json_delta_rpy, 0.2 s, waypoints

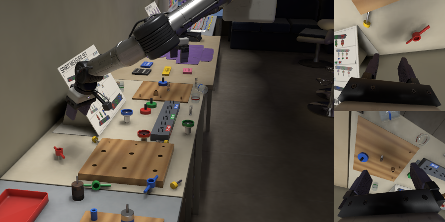R 296 -379 187, 0 0 -100, -58 81 0, 94. L 563 324 149, 36 -18 -92, 45 89 0, 48. Base. Camera 56 1659 701, 13 -92 -36, -99 -15 2

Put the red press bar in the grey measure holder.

{"right": {"position": {"x": 0.2, "y": -0.1, "z": 0.5}}, "left": {"position": {"x": 15.9, "y": 47.5, "z": -29.3}, "rotation": {"roll": -1.7, "pitch": -3.1, "yaw": -3.5}}, "base": {"forward": 0.0, "left": 0.1, "turn_left": 0.0}}
